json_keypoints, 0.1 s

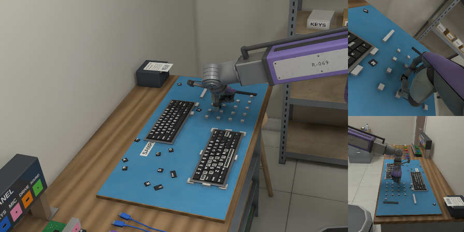R 508 -313 42, 3 -2 -100, -43 -90 1, 0, tips 18 35 105, 20 59 105, 7 32 69, -8 29 64, -17 31 57. Base. Camera 597 1015 872, 5 -84 -54, -100 -1 -8
{"arm": {"points": [504.0, -309.6, 162.3, 512.0, -303.6, 42.3, 503.4, -321.6, 42.5], "thumb": [17.9, 34.9, 104.6], "index": [19.6, 59.1, 104.6], "middle": [6.8, 32.2, 69.4], "ring": [-7.6, 28.9, 64.4], "little": [-16.8, 30.6, 56.6]}, "base": [0.0, 0.0, 0.000]}

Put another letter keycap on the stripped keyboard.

{"arm": {"points": [508.9, -242.3, 161.6, 518.7, -235.5, 41.8, 510.3, -253.7, 41.7], "thumb": [17.8, 39.6, 101.0], "index": [20.3, 52.9, 101.6], "middle": [6.8, 32.3, 69.4], "ring": [-7.9, 29.2, 63.2], "little": [-16.1, 30.7, 58.0]}}
